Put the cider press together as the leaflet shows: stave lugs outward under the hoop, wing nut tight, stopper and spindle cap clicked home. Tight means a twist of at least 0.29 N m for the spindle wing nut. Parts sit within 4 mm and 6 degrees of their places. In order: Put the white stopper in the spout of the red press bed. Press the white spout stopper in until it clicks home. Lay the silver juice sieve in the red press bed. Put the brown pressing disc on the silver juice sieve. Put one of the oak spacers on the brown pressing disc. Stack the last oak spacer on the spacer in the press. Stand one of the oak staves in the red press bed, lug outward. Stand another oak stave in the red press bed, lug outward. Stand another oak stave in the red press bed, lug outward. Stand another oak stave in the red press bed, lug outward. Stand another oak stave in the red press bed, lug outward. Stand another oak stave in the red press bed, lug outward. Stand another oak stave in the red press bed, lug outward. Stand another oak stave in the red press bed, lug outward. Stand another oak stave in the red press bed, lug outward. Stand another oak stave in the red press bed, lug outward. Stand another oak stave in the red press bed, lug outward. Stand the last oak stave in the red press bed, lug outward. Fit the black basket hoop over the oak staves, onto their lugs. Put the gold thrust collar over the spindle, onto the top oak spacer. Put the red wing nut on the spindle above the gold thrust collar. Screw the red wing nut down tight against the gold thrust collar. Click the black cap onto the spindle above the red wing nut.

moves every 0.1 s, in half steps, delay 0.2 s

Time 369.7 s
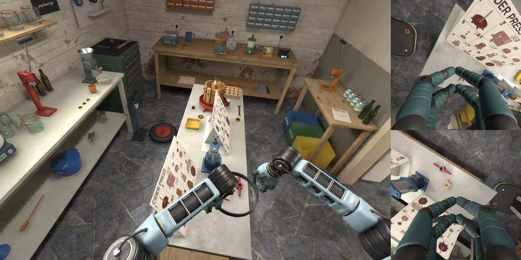C542 R578674366492597524535525410000t519494630i519507631m481507630r481493630e632631295 L523674344489597523464474590000t519505631i519492631m481493630r481506630e472636282

Lt500498499 B501511492
Li500504498 B501511491
B500511491
B500511491
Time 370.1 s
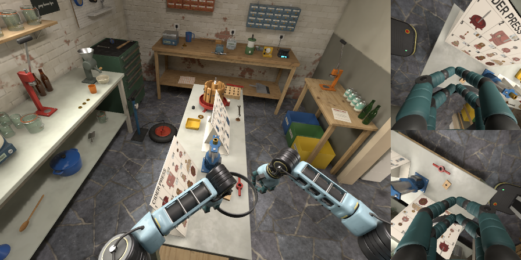C542 R577674365492597524533525409000t519494630i519507631m481507630r481493630e630631292 L522674344490597524466474591000t519505630i519492631m481493630r481506630e469636283

B500511491
B500511491
B500511492
B500511492
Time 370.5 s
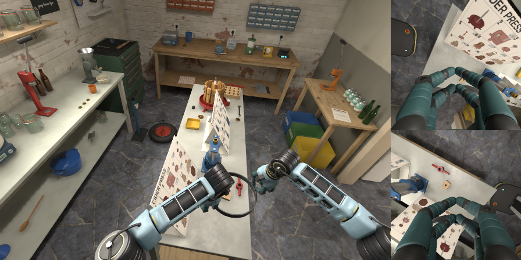C542 R576674363493597524531525408000t519494630i519507631m481507630r481493630e627631290 L521674345491597524469474591000t519505630i519492630m481493630r481506630e466636285

B500511492
B500510492
B500510492
B500510492
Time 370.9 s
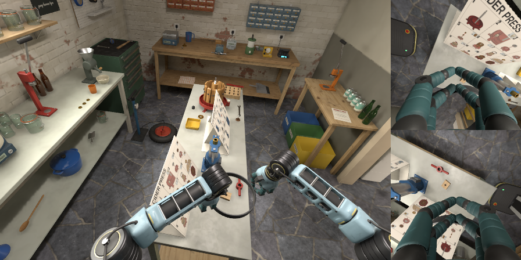C542 R575674362494597525528525407000t519494630i519507631m481507630r481493630e624631287 L519674345491597524471474592000t519505630i519492630m481493630r481506630e463636287

Rt500501499 B500510492
B500509493
Li500503499 B500509493
Rt500502500 B500508493
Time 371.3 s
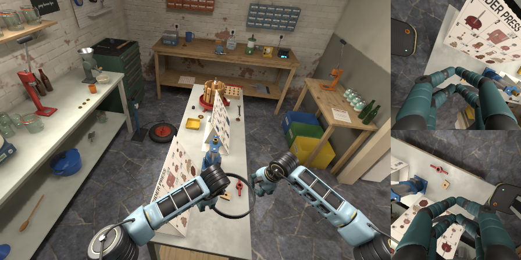C542 R575674361494597525526525407000t519494630i519507631m481507630r481493630e622631285 L518674345492597524473474593000t519505630i519492630m481493630r481506630e461636288

B500508494
B500507494
B500507494
Rr500504499 B500507495
